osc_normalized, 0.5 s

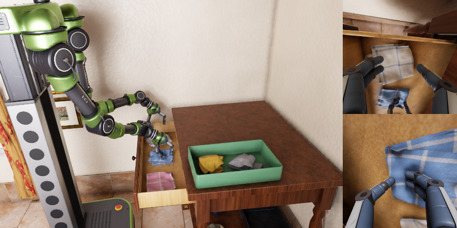R 502 112 642, 35 -7 -94, -92 18 -35, 20, tips 0 -19 145, 12 19 147, -12 19 147. L 477 373 717, 17 -2 -98, 98 -8 18, 69, tips 0 44 145, 12 -43 147, -12 -42 147. Base. Camera 363 -1187 1542, 12 89 -43, 99 -16 -5

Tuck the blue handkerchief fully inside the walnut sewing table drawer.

[0.039, -0.019, -0.004, 0.000, 0.000, 0.000, 0.69, 0.000, 0.000, 0.000, 0.000, 0.000, 0.000, 0.000, -0.009, -0.001, 0.000, 0.000, 0.000, 0.000, 0.000, 0.000, -0.11, 0.000, 0.000, 0.000, 0.000, 0.000, 0.000, 0.000, 0.000, 0.000, 0.000, 0.000, 0.000]
